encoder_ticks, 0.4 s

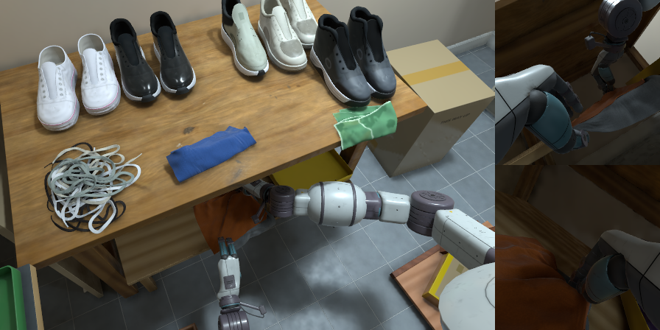R joints 94 22 -73 86 -5 -50 70, 936 79 383, 42 11 -90, 87 22 44, 0, tips 17 61 149, 31 56 152, 5 66 156. L joints 30 22 -8 107 10 8 8, 734 216 368, 82 -21 -53, -51 13 -85, 36, tips 22 -30 153, 30 -86 155, 6 -86 155. Torso joints 89. Base. Camera 342 345 1495, 50 -25 -83, -43 -90 1
3116,2293,1217,3026,1986,1485,2844,0,17,61,149,31,56,152,5,66,156,2392,2299,1960,3261,2165,2140,2143,36,22,-30,153,30,-86,155,6,-86,155,89,0,0,2048

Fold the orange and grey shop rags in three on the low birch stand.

3116,2293,1217,3026,1986,1485,2844,0,24,75,144,29,45,147,7,54,150,2370,2300,1967,3280,2166,2135,2144,36,22,-29,153,30,-87,155,6,-87,155,89,0,0,2048
